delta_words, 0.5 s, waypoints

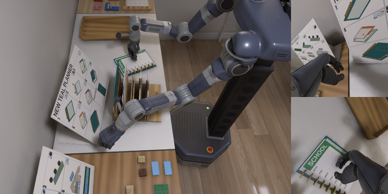R -24 1036 1011, 26 81 -52, -36 58 73, 15, tips 15 32 124, 24 61 125, 7 62 125, -10 40 66, -21 40 59. L -126 979 427, -5 100 -3, 86 6 50, 8, tips 15 -36 125, 23 -58 126, 6 -58 125, -10 -40 66, -22 -39 59. Base. Camera 1075, 4 82 57, 100 -4 0

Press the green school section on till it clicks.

R right 5 down 25 near 8 tipaway 0 close 4t500501500i500499500m499499500r500501500l500500501 L right 0 close 1t499501500i500499500r500500500l500500500 B500500500
